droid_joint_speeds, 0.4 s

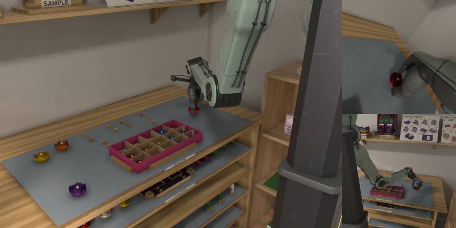R joints 40 20 73 -15 -58 26, 552 -431 920, 0 -1 -100, 48 -88 1, 30, tips 19 21 148, 19 89 150, 8 53 84, -13 49 74. Torso joints 824. Base. Camera -256 697 1506, 59 -70 -41, -77 -64 0

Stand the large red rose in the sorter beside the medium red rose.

[-0.30, -0.27, 0.54, -0.14, -0.35, 0.23, 0.88, 0.002, -0.001, 0.001, 0.000, 0.000, 0.000, 0.000, 0.000, -0.008, 0.000, 0.001, -0.005, 0.000, 0.000, 0.000, 0.000]
